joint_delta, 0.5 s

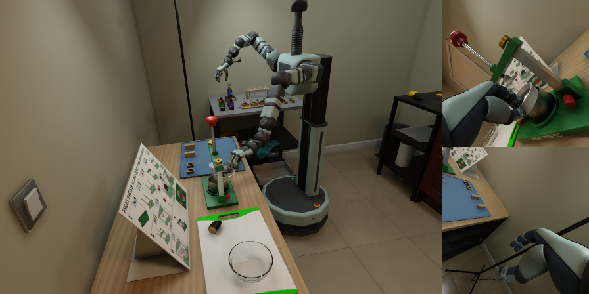R joints 159 57 41 126 52 -3 -32, 467 -235 1153, 5 10 -99, 98 16 7, 40, tips 12 13 104, 20 66 105, 6 66 105, -8 34 55. L joints 100 27 -15 65 -9 40 3, 652 539 934, 53 25 -81, -73 -34 -59, 1, tips 12 -34 105, 20 -47 105, 6 -48 106, -8 -36 47. Torso joints 795. Base. Camera 907 1468 1529, -20 -87 -45, -96 26 -7

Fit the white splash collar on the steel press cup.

R501500500501501500500499t500500500i500500500m500501500r500500500 L453492537402534445518499t501483493i498507497m499510495r500500500 B500500500
